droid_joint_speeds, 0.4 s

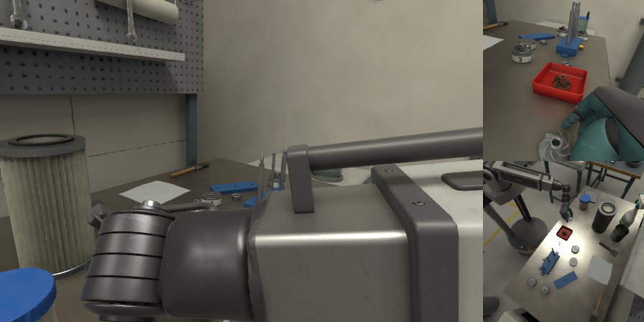R joints -28 78 57 -47 -77 137, 627 141 17, 49 1 -87, 3 -100 0, 30, tips 15 14 122, 15 82 123, 6 36 87, -9 31 78, -18 32 70. Torso joints 694. Base. Camera 330 340 319, 64 -72 -26, -74 -67 4

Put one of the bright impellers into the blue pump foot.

[0.01, -0.01, 0.006, 0.00, 0.01, 0.00, 0.72, 0.001, 0.009, -0.001, 0.000, -0.014, 0.000, 0.000, 0.000, 0.000, 0.000, 0.000, 0.000, 0.000, 0.000, 0.000, 0.000, 0.000, 0.000, 0.000]
